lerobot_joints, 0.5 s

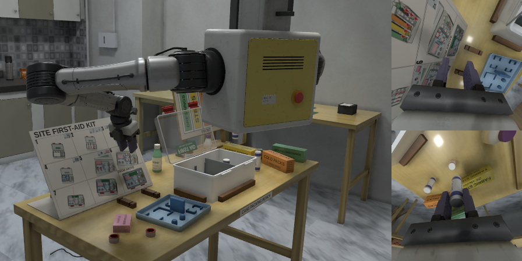R joints 101 54 -123 98 93 -66 -42, 521 -348 207, -1 -2 -100, 100 -10 -1, 26. L joints 80 62 -105 125 70 -54 7, 422 231 180, 18 -30 -94, -87 -50 0, 32. Torso joints 408. Base. Camera -896 827 588, 81 -54 -23, -55 -83 3
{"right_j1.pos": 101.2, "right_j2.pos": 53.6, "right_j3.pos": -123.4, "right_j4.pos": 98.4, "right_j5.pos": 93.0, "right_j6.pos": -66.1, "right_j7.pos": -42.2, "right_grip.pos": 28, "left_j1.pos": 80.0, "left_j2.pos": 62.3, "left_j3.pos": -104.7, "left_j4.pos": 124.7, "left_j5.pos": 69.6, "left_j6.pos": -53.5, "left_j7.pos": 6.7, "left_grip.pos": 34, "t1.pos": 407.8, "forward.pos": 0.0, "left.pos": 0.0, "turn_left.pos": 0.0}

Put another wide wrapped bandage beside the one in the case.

{"right_j1.pos": 102.5, "right_j2.pos": 47.2, "right_j3.pos": -123.2, "right_j4.pos": 115.5, "right_j5.pos": 87.7, "right_j6.pos": -65.1, "right_j7.pos": -30.1, "right_grip.pos": 0, "left_j1.pos": 80.2, "left_j2.pos": 62.3, "left_j3.pos": -104.7, "left_j4.pos": 124.8, "left_j5.pos": 69.8, "left_j6.pos": -53.7, "left_j7.pos": 6.7, "left_grip.pos": 34, "t1.pos": 406.2, "forward.pos": 0.1, "left.pos": 0.0, "turn_left.pos": 0.0}
